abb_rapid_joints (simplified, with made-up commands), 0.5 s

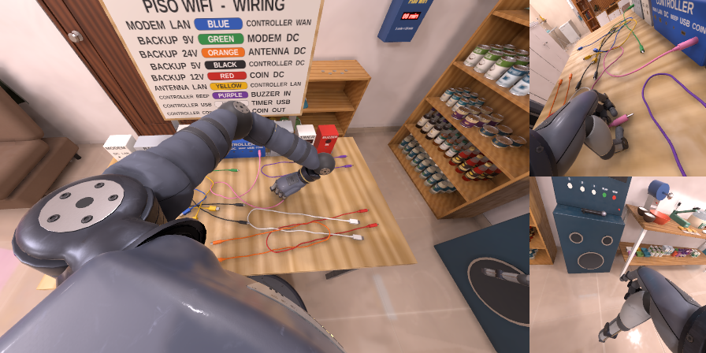R joints 95 78 -113 128 -138 92 -34, 450 -421 163, 34 3 -94, 10 -100 0, 72, tips 15 -12 123, 15 106 124, 6 43 74, -10 40 66, -21 39 60. L joints 77 18 -115 76 -90 97 24, 471 188 -5, 11 13 -99, 76 -65 0, 11, tips 18 -28 106, 18 -66 108, 7 -44 75, -10 -41 66, -21 -39 60. Torso joints 722. Base. Head 33 54. Camera 110 40 623, 49 32 -81, 55 -83 0
T_ROB_R: MoveAbsJ [95.1,78.1,-112.7,127.9,-138.4,92.3,-33.7], v10, fine, tool0;
T_ROB_R: g_MoveTo 71.8;
T_ROB_R: Set_thumb [15.1,-12.3,123.0];
T_ROB_R: Set_index [15.4,105.6,123.8];
T_ROB_R: Set_middle [6.0,43.4,74.2];
T_ROB_R: Set_ring [-9.8,40.1,66.3];
T_ROB_R: Set_little [-21.5,39.3,59.7];
T_ROB_L: MoveAbsJ [77.2,18.1,-114.8,76.2,-90.2,97.3,24.3], v10, fine, tool0;
T_ROB_L: g_MoveTo 11.3;
T_ROB_L: Set_thumb [17.8,-28.5,105.9];
T_ROB_L: Set_index [17.8,-65.9,107.6];
T_ROB_L: Set_middle [6.5,-43.8,74.6];
T_ROB_L: Set_ring [-10.2,-40.7,66.2];
T_ROB_L: Set_little [-21.2,-39.4,59.6];
Set_torso [721.7];
Set_base [0.0,0.0,0.0];
Set_head [33.4,54.3];

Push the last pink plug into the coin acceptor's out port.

T_ROB_R: MoveAbsJ [95.1,78.0,-112.6,127.7,-138.3,92.4,-33.7], v10, fine, tool0;
T_ROB_R: g_MoveTo 71.6;
T_ROB_R: Set_thumb [14.9,-12.0,123.1];
T_ROB_R: Set_index [15.6,105.6,124.2];
T_ROB_R: Set_middle [6.0,43.4,74.1];
T_ROB_R: Set_ring [-9.8,40.2,66.1];
T_ROB_R: Set_little [-21.3,39.3,59.7];
T_ROB_L: MoveAbsJ [77.0,18.0,-114.9,75.9,-90.3,97.0,24.0], v10, fine, tool0;
T_ROB_L: g_MoveTo 3.6;
T_ROB_L: Set_thumb [17.8,-33.5,105.8];
T_ROB_L: Set_index [17.9,-59.7,107.9];
T_ROB_L: Set_middle [6.5,-43.8,74.7];
T_ROB_L: Set_ring [-10.3,-40.7,66.3];
T_ROB_L: Set_little [-20.9,-39.5,59.7];
